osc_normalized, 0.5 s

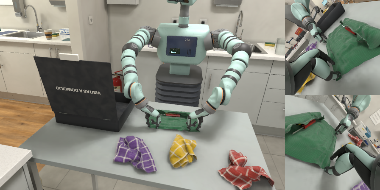R 625 -89 13, 0 0 -100, 17 98 0, 16, tips 12 20 105, 12 59 105, 5 37 62. L 604 103 12, 0 0 -100, -24 97 0, 15, tips 13 -20 104, 13 -59 105, 6 -36 62. Base. Camera 1502 36 598, -88 -18 -43, -20 98 1

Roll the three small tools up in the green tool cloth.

[0.005, 0.024, 0.003, 0.000, 0.000, 0.000, 0.92, 0.000, 0.059, 0.002, 0.006, -0.058, 0.001, 0.000, 0.000, 0.000, 0.009, -0.024, 0.002, 0.000, 0.000, 0.000, 0.90, -0.001, -0.059, 0.001, 0.002, 0.051, 0.000, 0.000, 0.000, 0.000, 0.000, 0.000, 0.000]
